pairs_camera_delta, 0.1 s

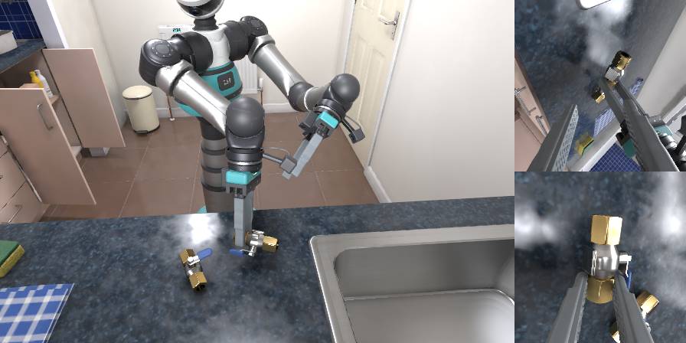R -26 124 602, -3 96 29, -33 26 -91, 26. L 74 1 656, -54 82 -19, 20 -10 -98, 48. Camera 523, -2 -79 -61

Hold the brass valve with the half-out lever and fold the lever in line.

R: position x=+12 y=-6 z=+1 rotation rx=-5.2 ry=-6.0 rz=-4.4 grip=-26 | L: position x=+8 y=+1 z=+2 rotation rx=+3.3 ry=-5.2 rz=-0.7
